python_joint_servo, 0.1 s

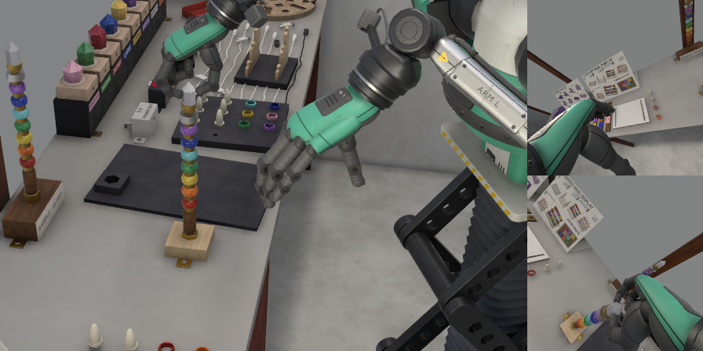R joints 120 46 -110 111 71 -67 71, 523 -127 1102, 1 0 -100, 100 -1 1, 11, tips 15 28 108, 19 63 110, 7 45 63, -10 43 56, -22 42 51. L joints 87 74 -57 127 76 -89 49, 432 250 1174, 0 0 -100, -100 0 0, 96, tips 15 12 123, 21 -106 124, 4 -106 125, -13 -107 122, -28 -104 102. Torso joints 312. Base. Camera 712 1075 1751, -21 -81 -55, -97 23 4
right.servo_j([2.096, 0.806, -1.922, 1.937, 1.245, -1.175, 1.233])
right.gripper.move(0.011)
right.move_thumb(0.015, 0.028, 0.108)
right.move_index(0.019, 0.063, 0.110)
right.move_middle(0.007, 0.045, 0.063)
right.move_ring(-0.010, 0.043, 0.056)
right.move_little(-0.022, 0.042, 0.051)
left.servo_j([1.510, 1.293, -0.989, 2.212, 1.320, -1.557, 0.862])
left.gripper.move(0.096)
left.move_thumb(0.015, 0.012, 0.123)
left.move_index(0.021, -0.106, 0.124)
left.move_middle(0.004, -0.106, 0.125)
left.move_ring(-0.013, -0.107, 0.122)
left.move_little(-0.028, -0.104, 0.102)
torso.move(0.312)
base.move(0.000, 0.000, 0.000)

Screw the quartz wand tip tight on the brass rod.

right.servo_j([2.114, 0.807, -1.901, 1.929, 1.277, -1.194, 1.207])
right.gripper.move(0.023)
right.move_thumb(0.015, 0.019, 0.108)
right.move_index(0.017, 0.074, 0.108)
right.move_middle(0.007, 0.044, 0.068)
right.move_ring(-0.010, 0.041, 0.060)
right.move_little(-0.022, 0.041, 0.053)
